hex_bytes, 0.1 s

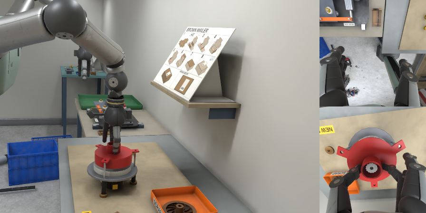R -131 408 1045, 1 100 0, -29 0 96, 41, tips 0 -33 144, 23 78 145, 0 26 146, -23 84 143. L -376 259 1629, 0 100 0, 24 0 -97, 126, tips 0 76 145, 23 -74 147, 0 -74 147, -23 -74 147. Base. Camera 572, 2 23 97, 100 -8 0

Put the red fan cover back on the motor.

7F6802812800800800CAD800800800800800800800800800800800800800800800800800800000800800800800800800800800800800800800800800800
